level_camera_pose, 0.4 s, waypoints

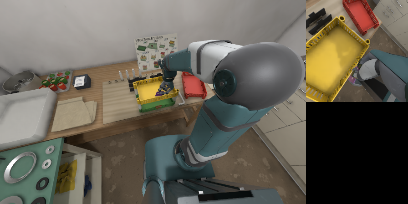R 46 544 415, -59 80 -13, 79 60 13, 0, tips 20 50 116, 21 42 64, 5 40 111. Base. Head -4 58. Camera 766, 0 84 53, 100 0 0
R512636354441580487579560513000t500500500i500500500m500500500 B500500500 E500500

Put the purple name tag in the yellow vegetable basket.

R512636352440580492578560516000t498502499i500499501m501497498
